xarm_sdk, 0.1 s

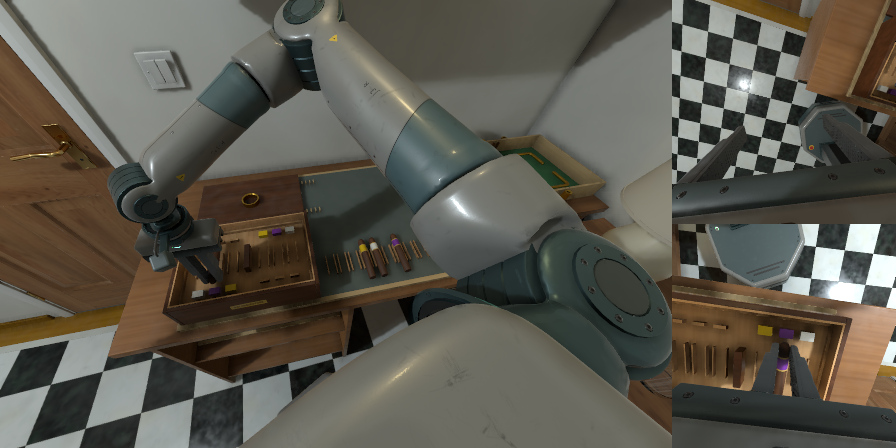R 495 26 924, 0 0 -100, 42 91 0, 18. L 483 376 1102, 0 0 -100, 0 -100 0, 128. Base. Head -37 50. Camera 117 -44 1431, 51 -38 -77, -60 -80 0
right.set_servo_cartesian([495.5, 25.9, 924.3, 179.9, -0.1, 155.0])
right.set_gripper_position(121)
left.set_servo_cartesian([482.9, 376.2, 1102.0, 179.9, 0.1, 0.1])
left.set_gripper_position(850)
base.move(0.0, 0.0, 0.0)
head.move(-36.7, 50.4)

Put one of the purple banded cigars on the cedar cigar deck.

right.set_servo_cartesian([495.3, 25.2, 909.4, 179.9, -0.1, 155.0])
right.set_gripper_position(109)
left.set_servo_cartesian([483.1, 376.1, 1101.9, 180.0, 0.0, 0.1])
head.move(-36.6, 50.4)
